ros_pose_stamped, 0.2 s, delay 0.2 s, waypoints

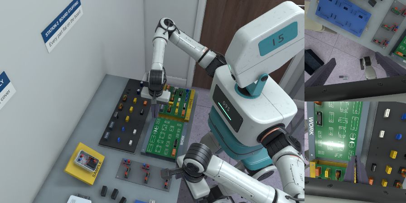R 381 -205 58, 0 -1 -100, 82 -58 1, 5. L 436 250 190, 0 0 -100, 0 -100 0, 128. Base. Camera 659 508 1040, -23 -62 -75, -94 34 0
right_pose: {position: {x: 0.3807, y: -0.2053, z: 0.0584}, orientation: {x: 0.888, y: 0.460, z: -0.001, w: 0.004}}
right_gripper: {position: 0.0049}
left_pose: {position: {x: 0.4360, y: 0.2504, z: 0.1902}, orientation: {x: -1.000, y: -0.001, z: 0.000, w: 0.000}}
left_gripper: {position: 0.1280}
base: {forward: 0.0000, left: 0.0000, turn_left: 0.000}

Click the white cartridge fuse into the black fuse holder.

right_pose: {position: {x: 0.3553, y: -0.1001, z: 0.0584}, orientation: {x: 0.887, y: 0.461, z: 0.001, w: -0.002}}
right_gripper: {position: 0.0000}
left_pose: {position: {x: 0.4358, y: 0.2510, z: 0.1899}, orientation: {x: -1.000, y: -0.001, z: 0.000, w: -0.001}}
base: {forward: -0.0006, left: 0.0000, turn_left: 0.000}
